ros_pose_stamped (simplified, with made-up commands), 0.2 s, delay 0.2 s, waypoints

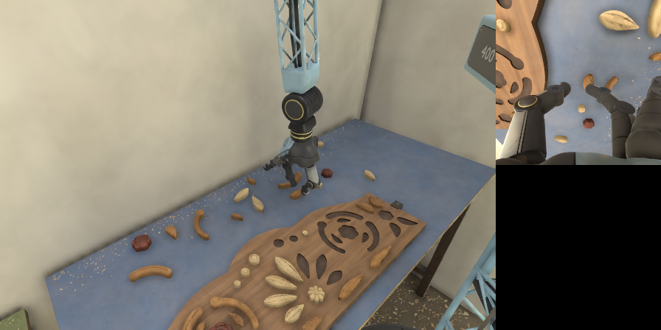R 423 -323 77, -2 -5 -100, 74 -67 2, 26, tips 0 -26 176, 30 125 157, 0 23 178, -30 125 157. Base. Camera 404 424 661, 19 -80 -56, -98 -21 -4
pose: {position: {x: 0.4230, y: -0.3235, z: 0.0772}, orientation: {x: 0.915, y: 0.404, z: -0.022, w: 0.019}}
gripper: {position: 0.0264}
thumb: {thumb_x: 0.0000, thumb_y: -0.0263, thumb_z: 0.1759}
index: {index_x: 0.0303, index_y: 0.1246, index_z: 0.1571}
middle: {middle_x: 0.0000, middle_y: 0.0234, middle_z: 0.1779}
ring: {ring_x: -0.0303, ring_y: 0.1245, ring_z: 0.1570}
base: {forward: 0.0000, left: 0.0000, turn_left: 0.000}

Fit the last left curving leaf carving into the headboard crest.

pose: {position: {x: 0.4287, y: -0.3544, z: 0.0489}, orientation: {x: 0.923, y: 0.385, z: 0.003, w: 0.009}}
gripper: {position: 0.0261}
thumb: {thumb_x: 0.0000, thumb_y: -0.0258, thumb_z: 0.1758}
index: {index_x: 0.0303, index_y: 0.1247, index_z: 0.1574}
middle: {middle_x: 0.0000, middle_y: 0.0237, middle_z: 0.1772}
ring: {ring_x: -0.0303, ring_y: 0.1240, ring_z: 0.1576}
base: {forward: 0.0001, left: 0.0000, turn_left: 0.001}
